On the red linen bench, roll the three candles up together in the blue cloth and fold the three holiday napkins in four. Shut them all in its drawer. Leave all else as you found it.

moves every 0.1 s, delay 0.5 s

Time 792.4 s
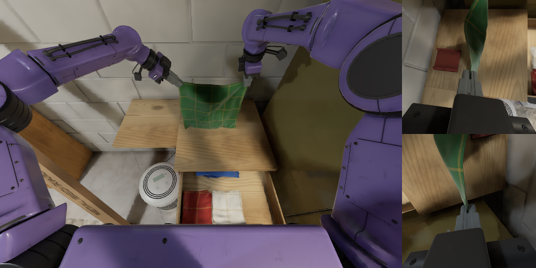C554 R548586379516596524500476597002e553516284 L476586379562576519500524403002e404540294 E500554

R500514473496500500500 L500515473497501500500
R499514475 L500514475496500500500
R500514476497500500500 L500514476
R500515476497500500500 L501514475497500501500
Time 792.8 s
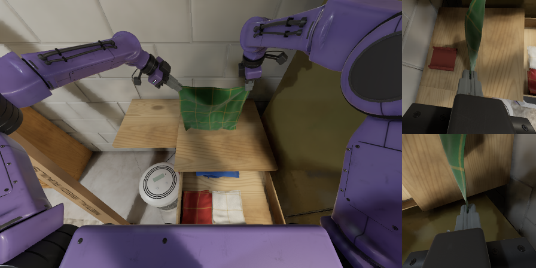C554 R550589374521595522501477597002e551515282 L476589374562577518500522403002e401539292 E500554

R500516474496500500500 L500516474497501501500
R500518472496500500500 L500518472496501500500
R500520469496500500500 L500520469496500500500
R500523466496500500500 L500524466496500500500
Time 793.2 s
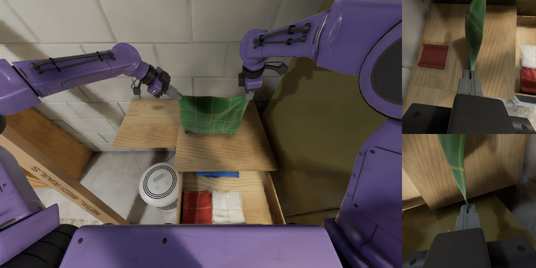C554 R549594364521596518501481598002e550511276 L476594364562577515500519402002e396538287 E500554

R500525462496500500500 L500525463496500500500
R500527461496500500500 L500527461495501500500
R500527461495500500500 L500527461495501500500e486507490
R500526463 L500527463496500500500e488507491
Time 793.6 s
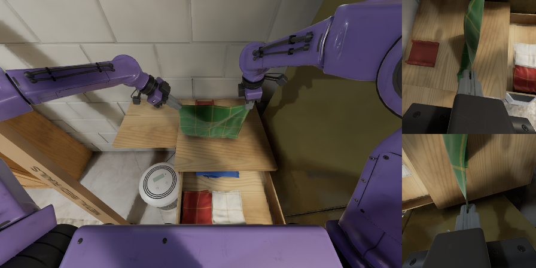C554 R549599356521597515501485599002e550509274 L476599356562578512499515401002e393538285 E500554

R500525467496500500500 L500525467496500500500e490506492
R500521472497500500500 L500521472497500500500e493504494
R500516478497500500500 L500516478497500501500e495503496
R500509487 L500509486e497502498
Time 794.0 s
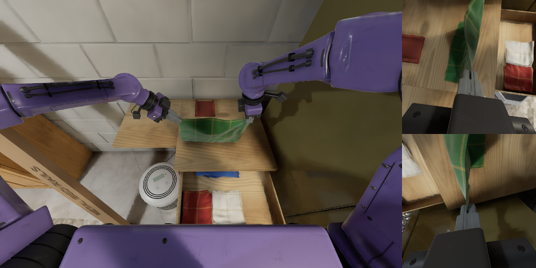C554 R549608344521597511501489599002e550507270 L476608344562578508499511401002e389539281 E500554

Le499501499
hold
hold
hold
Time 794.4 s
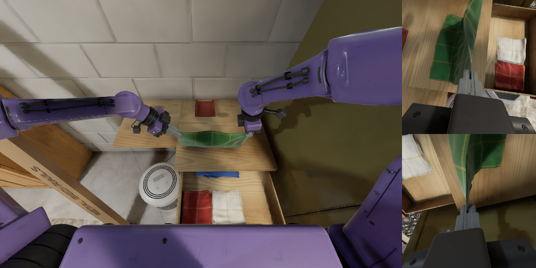C554 R549617332521598506501493600002e548506267 L476617332562579505500506400002e384541278 E500554

R501500499
hold
hold
R500500500
L501501499
